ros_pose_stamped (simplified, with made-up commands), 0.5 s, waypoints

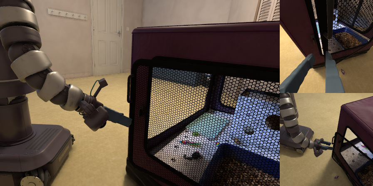R 662 -265 462, 72 44 -53, 56 -82 9, 46. Camera 686 -844 759, 3 96 -29, 100 -2 5
pose: {position: {x: 0.6619, y: -0.2655, z: 0.4623}, orientation: {x: -0.831, y: -0.278, z: -0.471, w: 0.106}}
gripper: {position: 0.0464}

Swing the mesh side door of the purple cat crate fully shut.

pose: {position: {x: 0.7358, y: -0.1728, z: 0.4577}, orientation: {x: -0.792, y: -0.329, z: -0.500, w: 0.119}}
